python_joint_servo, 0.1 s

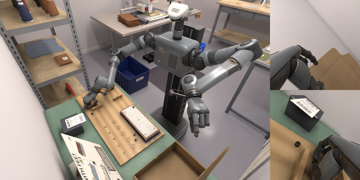R joints 49 45 -57 86 30 -66 68, 705 -204 10, 3 -1 -100, 97 -24 3, 2, tips 17 32 107, 25 56 109, 6 44 72, -13 40 64. L joints -1 128 -10 122 28 -67 116, 578 495 343, 47 51 -72, -49 -53 -70, 29, tips 17 -15 124, 26 -78 125, 6 -44 75, -13 -40 67. Torso joints 634. Base. Camera 997 610 884, -50 -56 -66, -74 67 -1
right.servo_j([0.853, 0.792, -0.988, 1.495, 0.525, -1.159, 1.187])
right.gripper.move(0.002)
right.move_thumb(0.017, 0.032, 0.107)
right.move_index(0.025, 0.056, 0.109)
right.move_middle(0.006, 0.044, 0.072)
right.move_ring(-0.013, 0.040, 0.064)
left.servo_j([-0.025, 2.241, -0.174, 2.136, 0.487, -1.171, 2.030])
left.gripper.move(0.029)
left.move_thumb(0.017, -0.015, 0.124)
left.move_index(0.026, -0.078, 0.125)
left.move_middle(0.006, -0.044, 0.075)
left.move_ring(-0.013, -0.040, 0.067)
torso.move(0.634)
base.move(0.000, 0.000, 0.000)

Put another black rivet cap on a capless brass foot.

right.servo_j([0.853, 0.791, -0.988, 1.494, 0.526, -1.160, 1.187])
right.gripper.move(0.000)
right.move_thumb(0.019, 0.044, 0.103)
right.move_index(0.024, 0.044, 0.103)
right.move_middle(0.006, 0.044, 0.069)
right.move_ring(-0.013, 0.040, 0.061)
left.servo_j([-0.030, 2.242, -0.169, 2.134, 0.488, -1.172, 2.030])
left.move_index(0.027, -0.078, 0.125)
